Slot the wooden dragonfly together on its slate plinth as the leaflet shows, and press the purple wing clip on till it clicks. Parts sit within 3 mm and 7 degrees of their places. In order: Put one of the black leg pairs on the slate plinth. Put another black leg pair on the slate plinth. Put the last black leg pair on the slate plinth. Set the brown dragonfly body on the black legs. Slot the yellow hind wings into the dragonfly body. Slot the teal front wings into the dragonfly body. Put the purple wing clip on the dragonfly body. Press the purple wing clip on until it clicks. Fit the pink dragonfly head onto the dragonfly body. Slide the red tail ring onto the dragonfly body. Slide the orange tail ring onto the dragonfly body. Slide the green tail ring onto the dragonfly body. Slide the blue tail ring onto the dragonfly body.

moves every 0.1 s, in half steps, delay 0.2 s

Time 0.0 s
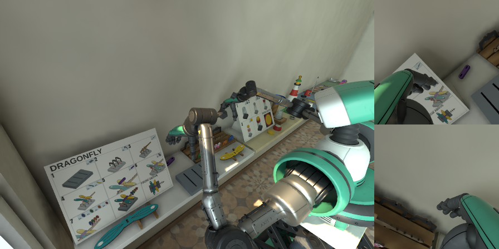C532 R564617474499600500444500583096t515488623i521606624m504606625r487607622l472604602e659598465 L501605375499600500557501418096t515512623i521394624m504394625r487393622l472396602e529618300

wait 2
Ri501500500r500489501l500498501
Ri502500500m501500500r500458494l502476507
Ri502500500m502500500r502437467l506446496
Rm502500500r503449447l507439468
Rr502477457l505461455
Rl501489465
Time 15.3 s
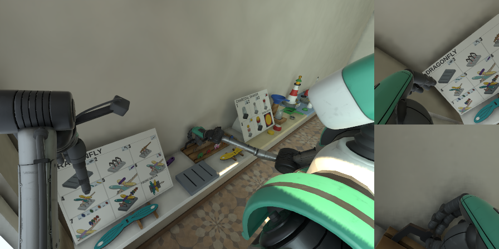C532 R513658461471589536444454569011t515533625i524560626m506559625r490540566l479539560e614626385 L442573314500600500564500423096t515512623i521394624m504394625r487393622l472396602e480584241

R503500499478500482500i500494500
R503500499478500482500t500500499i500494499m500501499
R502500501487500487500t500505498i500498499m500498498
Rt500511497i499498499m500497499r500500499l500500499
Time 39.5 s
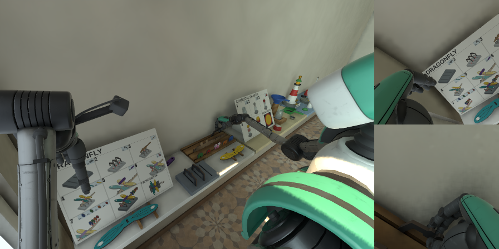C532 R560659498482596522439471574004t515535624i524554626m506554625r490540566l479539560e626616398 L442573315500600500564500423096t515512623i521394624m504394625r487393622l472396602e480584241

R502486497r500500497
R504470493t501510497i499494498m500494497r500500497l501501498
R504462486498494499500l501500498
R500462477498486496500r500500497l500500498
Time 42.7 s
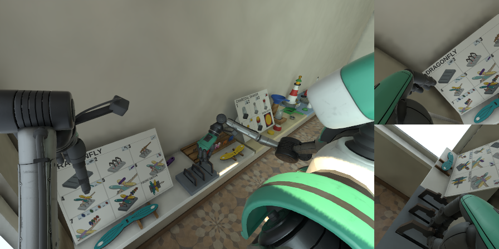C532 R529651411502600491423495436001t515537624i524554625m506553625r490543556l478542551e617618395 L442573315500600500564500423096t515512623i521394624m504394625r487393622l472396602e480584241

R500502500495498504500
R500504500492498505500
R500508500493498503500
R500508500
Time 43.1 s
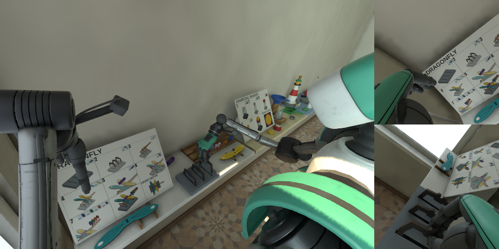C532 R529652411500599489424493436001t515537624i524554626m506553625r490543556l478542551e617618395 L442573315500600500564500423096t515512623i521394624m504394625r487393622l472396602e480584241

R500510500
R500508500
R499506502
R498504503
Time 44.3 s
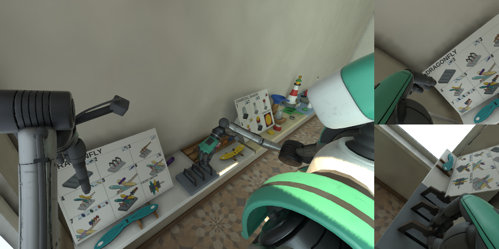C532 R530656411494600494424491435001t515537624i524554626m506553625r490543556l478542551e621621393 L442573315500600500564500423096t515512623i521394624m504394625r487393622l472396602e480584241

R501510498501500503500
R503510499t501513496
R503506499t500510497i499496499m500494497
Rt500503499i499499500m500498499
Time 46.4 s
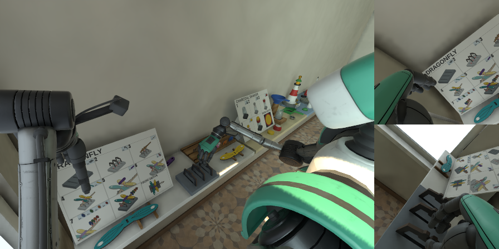C532 R530652411493600494423490437016t515531624i524562626m506562625r490540566l478539559e623620394 L442573315500600500564500423096t515512623i521394624m504394625r487393622l472396602e480584241

R509494543499536497500
R510496546501536498500
R510498546501536498500
R510498546501538498500
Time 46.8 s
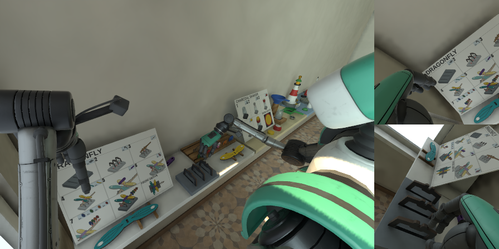C532 R532650420493600495410492457016t515531624i524562626m506562625r490540566l478539559e626620394 L442573315500600500564500423096t515512623i521394624m504394625r487393622l472396602e480584241

R510498546501538498500
R510498546501536498500
R510500546499536497500
R510500546499536497500
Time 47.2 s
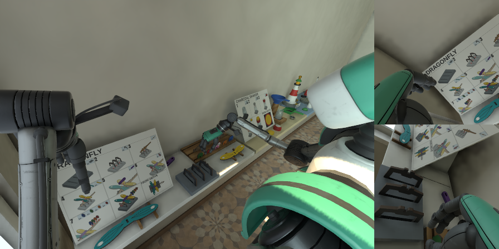C532 R534649430494600497402493483016t515531624i524562626m506562625r490540566l478539559e629620394 L442573315500600500564500423096t515512623i521394624m504394625r487393622l472396602e480584241

R510500546501538498500
R510500546501538498500
R509500543501536498500
R508500545501536498500
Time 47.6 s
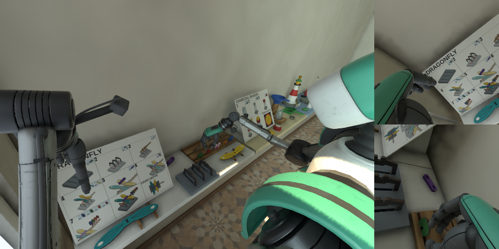C532 R536649439495600498401495510016t515531624i524562626m506562625r490540566l478539559e630620394 L442573315500600500564500423096t515512623i521394624m504394625r487393622l472396602e480584241

R508502545501536498500
R510502546502536497500
R510502546500538496500
R510504546499538497500
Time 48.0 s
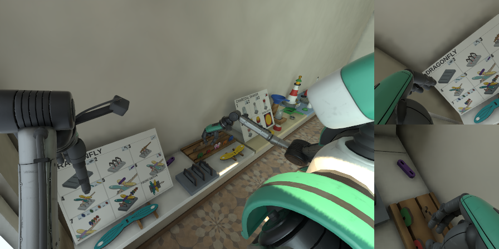C532 R538650449496600499407497536016t515531624i524562626m506562625r490540566l478539559e629620394 L442573315500600500564500423096t515512623i521394624m504394625r487393622l472396602e480584241

R508504545501536498500
R508506545501536498500
R509508543501536498500
R508510540502534497500
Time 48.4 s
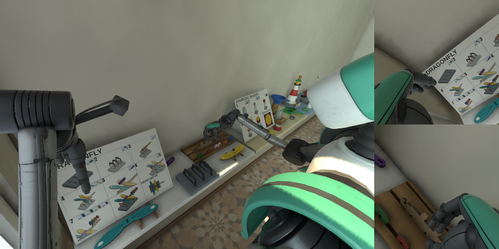C532 R540651459498600499420499560016t515531624i524562626m506562625r490540566l478539559e626620395 L442573315500600500564500423096t515512623i521394624m504394625r487393622l472396602e480584241

R506510529502526497500
R503510518501518498500
R502506508500510500500
hold
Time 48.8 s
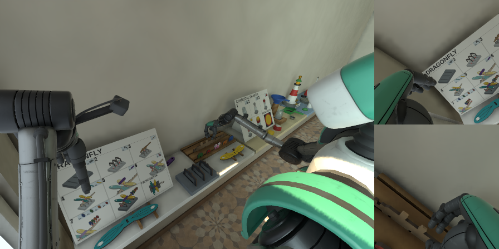C532 R541653466500600500434500576016t515531624i524562626m506562625r490540566l478539559e622619395 L442573315500600500564500423096t515512623i521394624m504394625r487393622l472396602e480584241

hold
R496510507503500499500
R492520514
R492526509
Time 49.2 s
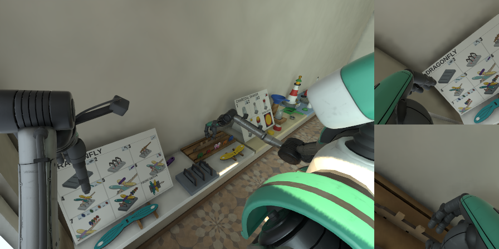C532 R541654466500600500437500578016t515531624i524562626m506562625r490540566l478539559e622619395 L442573315500600500564500423096t515512623i521394624m504394625r487393622l472396602e480584241

R496528502
R500528500
R502526501t500502500i500497500m500498500
R500522500t500505500i500494500m500496500
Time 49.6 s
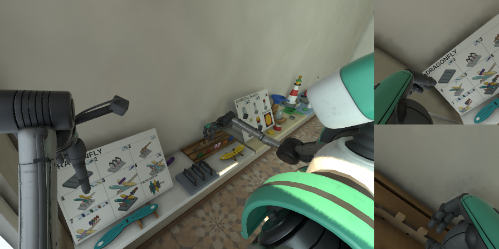C532 R540660468500600500437500578016t515531624i524562626m506562625r490540566l478539559e620619395 L442573315500600500564500423096t515512623i521394624m504394625r487393622l472396602e480584241

R500520500
Rt500504500i499494500m500496500
Rt500504500i499494500m500496500
Rt500504500i500494499m500496500
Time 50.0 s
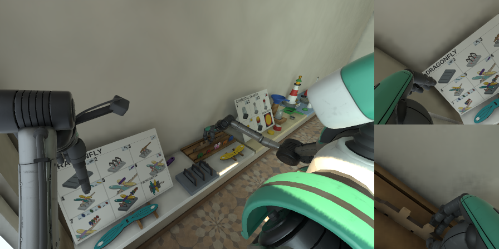C532 R540664468500600501437500578007t515535624i524557626m506558625r490540566l478539559e620620394 L442573315500600500564500423096t515512623i521394624m504394625r487393622l472396602e480584241

Rt500499500i500499499m500496500
R501498498m500495500
R501484498t500506498i499496499m500500499
R500468496t501513496i499494498m500499498r500500499l501500499
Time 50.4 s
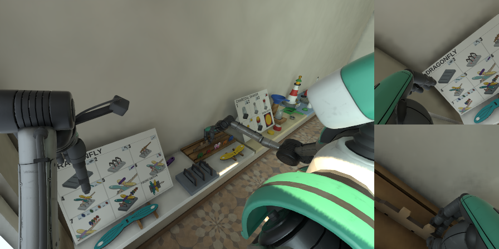C532 R540664468500600501437500578004t515535625i524554626m506554625r490540566l478539559e620620394 L442573315500600500564500423096t515512623i521394624m504394625r487393622l472396602e480584241

R494452480t502518495i498492498m500497497r500500497l501500497
R489446456i498491497m500494498
R483450431m500494497r500500497
R480458413t502514495i497490496m499492496r500500497l500500498
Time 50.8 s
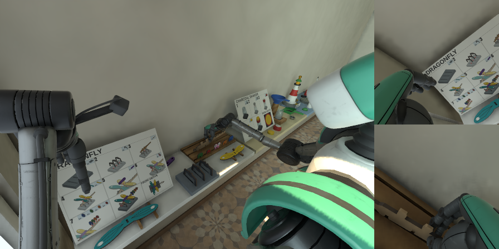C532 R540659467500600501437499578001t515538624i524554626m506555625r490540565l479539558e620620394 L442573315500600500564500423096t515512623i521394624m504394625r487393622l472396602e480584241

R476466401l500500498
R473472397r500500497l500501498
R474478396r500500497l501501498
R474480396
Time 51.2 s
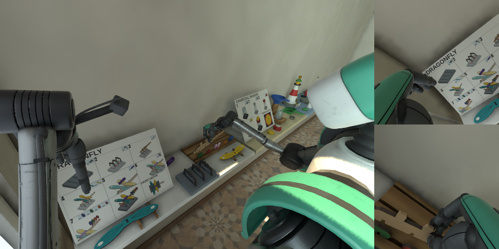C532 R535649447500600501437499578001t514538624i524553626m506555625r490540561l479539555e623625388 L442573315500600500564500423096t515512623i521394624m504394625r487393622l472396602e480584241

R474484396m500493497r500501498l500501498
R474488396
R476492401
R478496409r499501499l500501499
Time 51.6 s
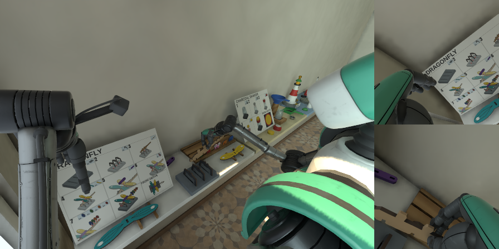C532 R530645426500600501437499578001t514538624i523553626m506555625r491541558l479541552e621629382 L442573315500600500564500423096t515512623i521394624m504394625r487393622l472396602e480584241

R482502429500500500500
R488506451
R494504475r500501499
hold
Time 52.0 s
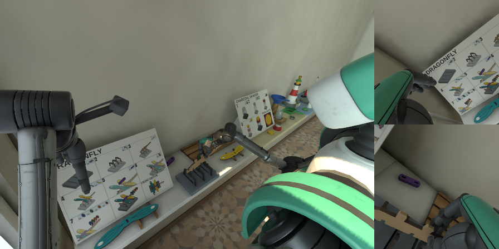C532 R526644409500600502437499578001t514538624i523553626m507555625r490542557l478542551e618632376 L442573315500600500564500423096t515512623i521394624m504394625r487393622l472396602e480584241

hold
hold
R500502500498504503500
R502504501498510508500
R503504499497512510500
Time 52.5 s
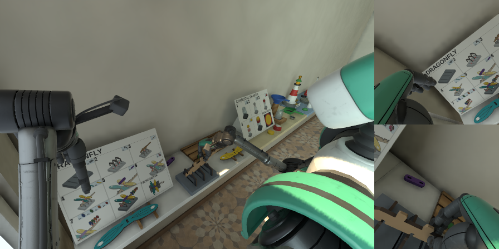C532 R525645407500600501437499578001t514538624i523553626m507555625r490542556l478542551e618632376 L442573315500600500564500423096t515512623i521394624m504394625r487393622l472396602e480584241

R503504499498512508500
R502506501499508506500
R500508500
R500510500t504514495
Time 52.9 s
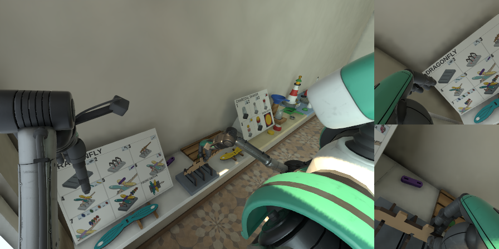C532 R526646407494600499444497583001t514538624i523553626m507555625r490542556l478542551e620633373 L442573315500600500564500423096t515512623i521394624m504394625r487393622l472396602e480584241

R500512500
R500516500
R500518500
R502520501
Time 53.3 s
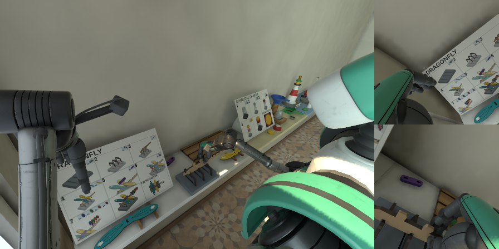C532 R525648407493600499445497583001t515538624i523553626m507554625r490542556l478542551e621634372 L442573315500600500564500423096t515512623i521394624m504394625r487393622l472396602e480584241

R502518501
R501512498
hold
hold
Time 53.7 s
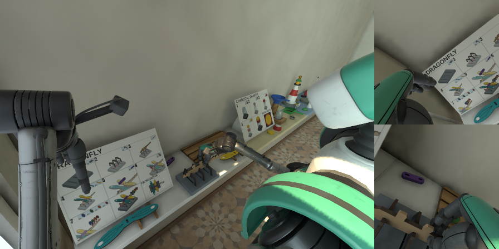C532 R526652407493600499445497583001t515538624i523553626m507554625r490542556l478542551e622634372 L442573315500600500564500423096t515512623i521394624m504394625r487393622l472396602e480584241

Rt502511497i499493498m499495498
R500500500t501504499i500498499m500498499
Rt500499500i500501500m500501500
Rt500499500m500501500
Rt500498500i499502500m500502500
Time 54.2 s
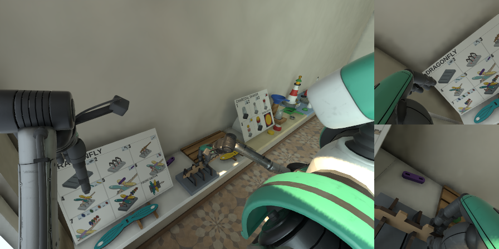C532 R526652407493600499445497583003t515537625i524554626m507556625r490542556l478542551e622634372 L442573315500600500564500423096t515512623i521394624m504394625r487393622l472396602e480584241

Rt500498500i499502500m500502500
Rt500495500i500508500m500505500r500499501l500499501
R500498500t500495500i500508500m500506500r500497503l500500503
Rr500498506l500499504
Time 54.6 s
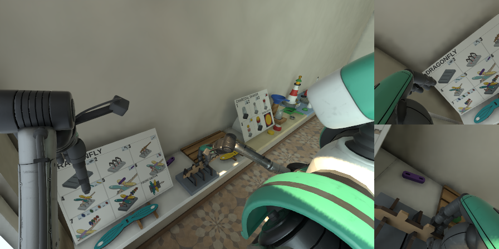C532 R526653407493600499445497583009t515534625i523557626m507558625r490542556l478542551e622634372 L442573315500600500564500423096t515512623i521394624m504394625r487393622l472396602e480584241

Rl501497504
Rr500500503l501498504
Rr500500502
Ri500500499r500500502l500500502
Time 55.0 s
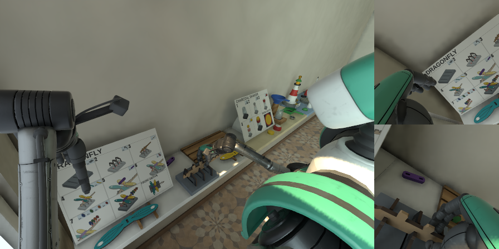C532 R526652407493600499445497583018t515530625i523564626m507563625r490540562l479539557e622634372 L442573315500600500564500423096t515512623i521394624m504394625r487393622l472396602e480584241

Rr500500502l500500502
R500496500r500500502
R500482500r500500502
R500466500
R502458501
R502462501e489492514
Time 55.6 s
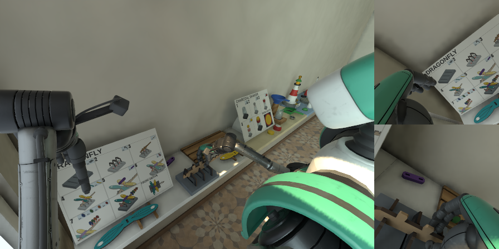C532 R525650407493600499445497583018t515530625i523563625m507563625r490540565l479539559e621634372 L442573315500600500564500423096t515512623i521394624m504394625r487393622l472396602e480584241

R500476500
hold
hold
hold
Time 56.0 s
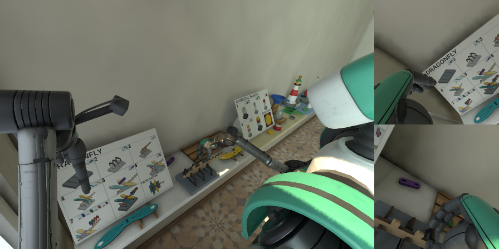C532 R526644407493600500445497583018t515530625i523563625m507563625r490540566l479539559e619633374 L442573315500600500564500423096t515512623i521394624m504394625r487393622l472396602e480584241

Rt500499500i500502501
Rt500490502i500512503m499493494
Rt500475502i497527502m498481476
Rt500465499i494535498m499480460
Rt501468497i495529496m500489460
Ri495516496m501498477
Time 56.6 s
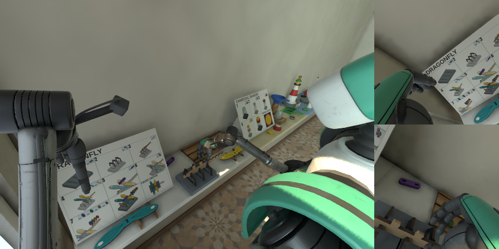C532 R526644407493600499445497583037t514514627i522583628m505548609r490540566l479539559e619633374 L442573315500600500564500423096t515512623i521394624m504394625r487393622l472396602e480584241

Ri497506498m501500491
Rt500497499m501501496
Rm500501496
hold
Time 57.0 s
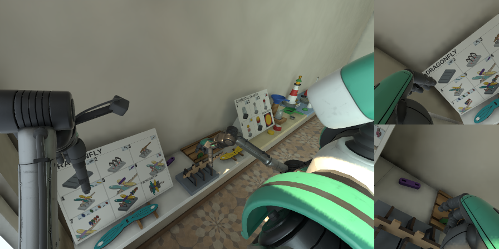C532 R526644407493600499445497583070t515489623i516605624m506542577r490540566l479539559e619633374 L442573315500600500564500423096t515512623i521394624m504394625r487393622l472396602e480584241

Rt500506502i500493502
R513496510498500503500t500512502i500487502
R530492523494498506500t500515501i500484501
R552494538492498509500i499488500
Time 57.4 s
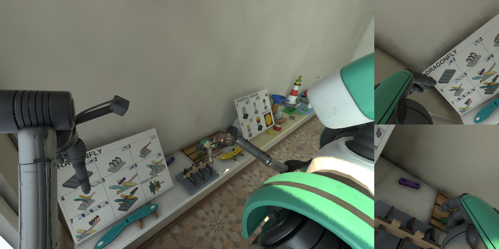C532 R526644407493600499445497583067t515491624i516602625m506543574r490540566l479539559e620633374 L442573315500600500564500423096t515512623i521394624m504394625r487393622l472396602e480584241

R565500551490496513500t499508499i499489499
R571506557489496514500t500510500i500488500
R573506558488496516500t500513500i500489500
R573508558488496516500t500511500i500495500
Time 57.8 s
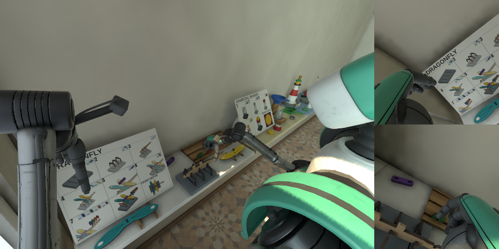C532 R537643416486599493443498582043t515505624i515584625m506543574r490540566l479539559e633633375 L442573315500600500564500423096t515512623i521394624m504394625r487393622l472396602e480584241

R572512558488496516500t500501500i500498500
R572514558489496514500t500503499i501493499m500500499r500501499l500500499
R574516556487496513500t500501500i500499500m500500501r500501500l500500501
R572518558486496515500i500498500m500500501l501500500
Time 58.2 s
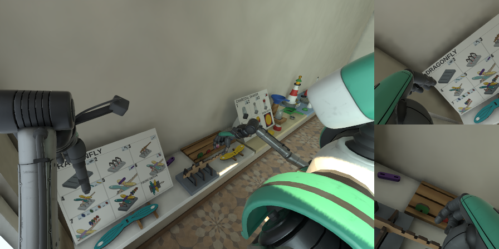C532 R551645428475595484441498581030t515515625i515576625m506543574r490540566l479539559e647631374 L442573315500600500564500423096t515512623i521394624m504394625r487393622l472396602e480584241

R572520558488496516500t500508499i500494499m500500499r500500499l501500499
R571524557489496514500t500501500i500501500m500501500r500500501l501500500
R569528556489496514500l500500501
R567536552489496514500m500500501r500500501l500500501
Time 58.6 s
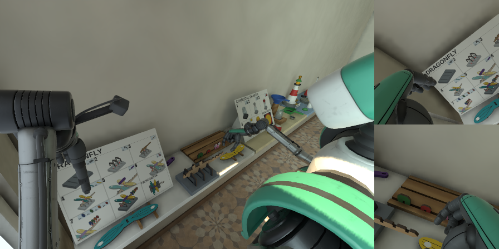C532 R564649438466591475439499579024t515518624i515573625m506543574r490541565l479539559e654629373 L442573315500600500564500423096t515512623i521394624m504394625r487393622l472396602e480584241

R562540549489496514500
R545542537491498511500
R526538523493498508500
R511526509495498504500
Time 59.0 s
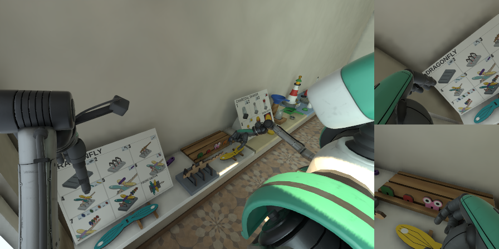C532 R579657450457583466436498577026t515518624i515575625m506544574r490541566l479539560e656627375 L442573315500600500564500423096t515512623i521394624m504394625r487393622l472396602e480584241

hold
hold
hold
R505514503500502500500
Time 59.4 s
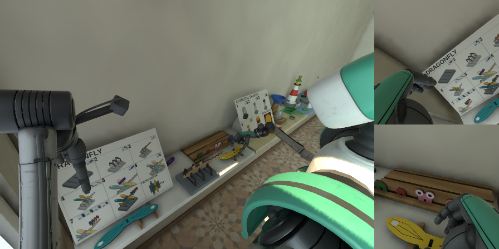C532 R581661452455581463435499576026t515518624i515575625m506543574r490541566l479539560e655627376 L442573315500600500564500423096t515512623i521394624m504394625r487393622l472396602e480584241

R508530507500504500500
R506538506
R502536504500502500500t500504500i500498500
R502530501t500506500i500496500
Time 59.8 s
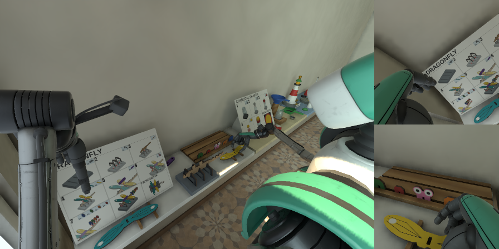C532 R582665452454581464437499578026t515518624i515575625m506543574r490541566l479539560e654628375 L442573315500600500564500423096t515512623i521394624m504394625r487393622l472396602e480584241

R500522500
R500512500t500504500i500496500
Rt500504500i500496500
Rt500504500
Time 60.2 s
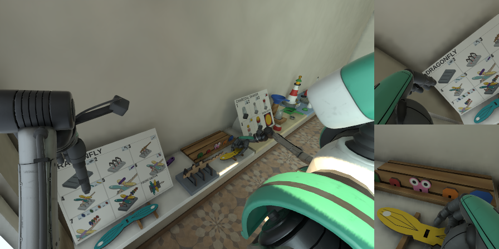C532 R583670453454581464437499578020t515523624i516572625m506543574r490541566l479539560e653628375 L442573315500600500564500423096t515512623i521394624m504394625r487393622l472396602e480584241

Rt500504500i499496500
R500496500t500499500
R501484498500504500500t500504499i500496499
R498468496500510500500t501510498i502491498m500500497r500500497l500500497
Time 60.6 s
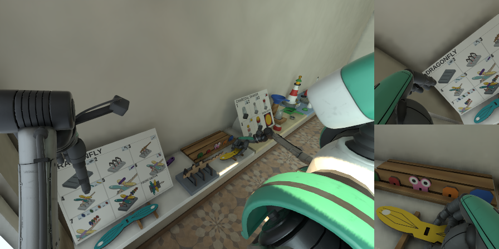C532 R583671453454581464437499578015t515526625i515569625m506543574r490541566l479539560e653628375 L442573315500600500564500423096t515512623i521394624m504394625r487393622l472396602e480584241

R490454489501520503500t501516496i502488497
R484446481501528503500t501514496m500500497r500500497
R472448469501534503500t501514496i501486496m500500497r500500497l501501498e504518447
R462452463501536503500m500500497r500500497l501501498e493524442
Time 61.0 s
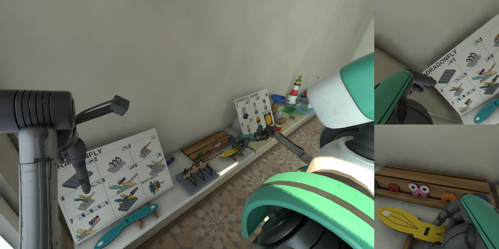C532 R581664452450581469446498584013t515528624i516568625m506543571r490540564l479539557e656629370 L442573315500600500564500423096t515512623i521394624m504394625r487393622l472396602e480584241

R456458457501538503500m500500497r500500497l501501498e480526441
R452464455501536503500m500500497r500500497l500500498
R451470454500536504500
R452476452498538503500m500500497r500501497l500500498e456522441
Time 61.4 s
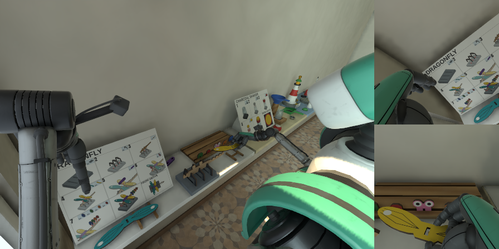C532 R573654444443580484470497595012t515528624i515568625m506543568r490540560l479540555e653635357 L442573315500600500564500423096t515512623i521394624m504394625r487393622l472396602e480584241

R449478453499538502500e465514453
R449480453501536503500e472508465
R447482452501536503500m500501498r499501499l500501498e470508468
R448484450501538503500e464508474
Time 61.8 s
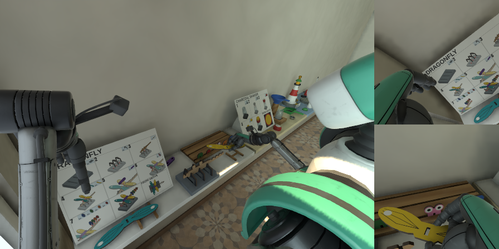C532 R563649435439579500497497600012t515528624i515568625m506543565r491541557l479540553e645638347 L442573315500600500564500423096t515512623i521394624m504394625r487393622l472396602e480584241

R447486452501538503500e461506483
R447488452501538503500m500501499r500501499e459506491
R446490451499538502500e454506503
R446492451499536502500e449504511
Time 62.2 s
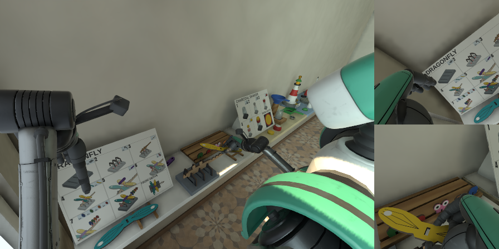C532 R552646425440578517524497597013t515528624i515568625m506544563r490542557l478541551e637639342 L442573315500600500564500423096t515512623i521394624m504394625r487393622l472396602e480584241

R446494453501536503500e445502518
R446496453501538503500e439500524
R446496451499538502500e430496528
R444498450499536502500e424492529
